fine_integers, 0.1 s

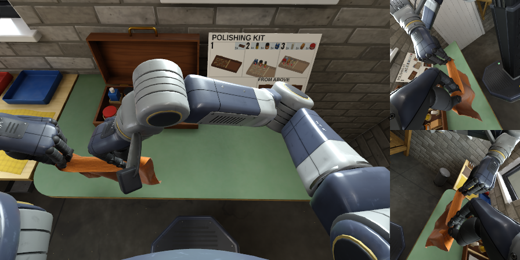R 257 159 285, 0 -1 -100, 7 100 -1, 0, tips 15 33 123, 23 45 124, 6 43 124, -10 43 56, -22 42 51. L 257 299 285, 0 0 -100, -7 100 0, 0, tips 15 -38 125, 23 -51 125, 7 -50 126, -10 -43 56, -22 -42 51. Base. Head 0 59. Camera 101 2 677, 52 0 -86, 0 -100 0
25664,15865,28513,-1095,-31396,90,0,1477,3307,12347,2313,4487,12386,572,4349,12377,-1010,4274,5574,-2205,4211,5071,25653,29945,28511,1070,-31390,45,0,1507,-3846,12483,2250,-5123,12507,717,-5011,12603,-1024,-4316,5592,-2207,-4179,5096,0,0,0,-6,10252

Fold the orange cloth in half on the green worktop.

25715,15767,26473,-1105,-31387,105,0,1937,6399,10942,1774,3111,11726,355,3126,11492,-1058,4226,5636,-2138,4129,5141,25706,29950,26477,1070,-31393,51,34,1916,-7402,10733,1952,-3591,11779,369,-3211,11509,-1073,-4275,5537,-2144,-4099,5124,2,9,-2,-9,10244
